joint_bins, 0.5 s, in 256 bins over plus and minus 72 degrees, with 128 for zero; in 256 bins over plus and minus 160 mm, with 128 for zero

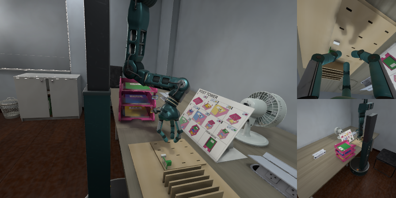R joints 41 -12 99 -28 -107 -37, 203 -185 854, 12 -19 -97, 99 -6 13, 31, tips 0 -24 152, 20 12 152, -21 12 152. Torso joints 844. Base. Camera -80 -756 1211, 26 93 -27, 97 -25 7

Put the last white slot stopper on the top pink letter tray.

143 137 106 123 136 104 53 128 128 128 128 128 128 128 128 128 128 128 128 128
